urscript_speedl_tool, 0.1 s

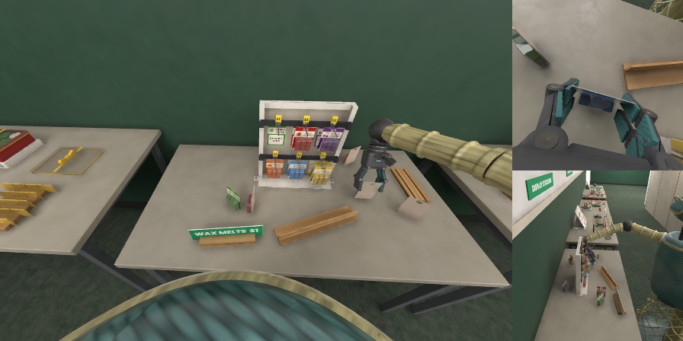R 467 607 515, -4 89 -45, -100 0 8, 72. Base. Head 33 45. Camera 686, 0 71 71, 100 0 0

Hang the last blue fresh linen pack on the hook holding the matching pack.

speedl(in_tool([0.065, 0.033, -0.107, -0.36, 0.00, 0.67]), a=5)
rq_move(97)
set_base([0.000, 0.000, 0.00])
set_head([0.00, 0.00])
